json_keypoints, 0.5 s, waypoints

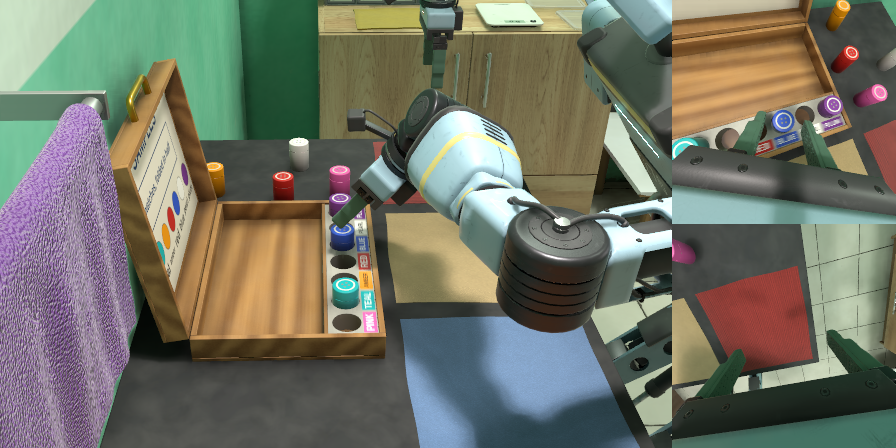R 412 -384 173, 0 0 -100, 0 -100 0, 110. L 577 0 102, 53 -30 -79, -48 -88 0, 49. Base. Camera 623 975 680, -2 -85 -53, -100 2 0
{"right": {"points": [411.6, -384.2, 293.1, 411.9, -319.2, 173.1, 411.9, -449.2, 173.1]}, "left": {"points": [513.5, 35.2, 197.6, 560.9, -30.4, 102.6, 593.9, 29.9, 102.3]}, "base": [0.0, 0.0, 0.000]}

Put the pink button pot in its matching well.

{"right": {"points": [411.7, -384.2, 293.0, 412.0, -319.2, 173.1, 411.9, -449.2, 173.0]}, "left": {"points": [483.0, 77.7, 220.7, 538.1, 21.0, 124.0, 553.1, 87.7, 117.9]}}
